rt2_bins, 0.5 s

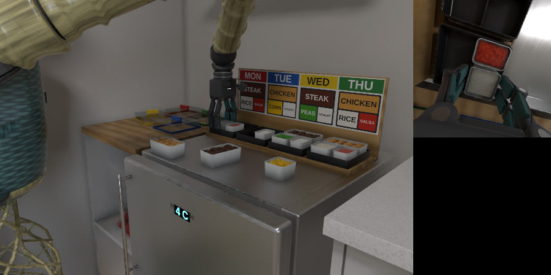R 744 -23 51, 0 0 -100, -99 -16 0, 66. Base. Camera 76 -925 315, 53 80 -27, 83 -56 -1

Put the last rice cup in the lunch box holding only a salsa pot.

0 125 118 155 128 128 128 104 128 128 128
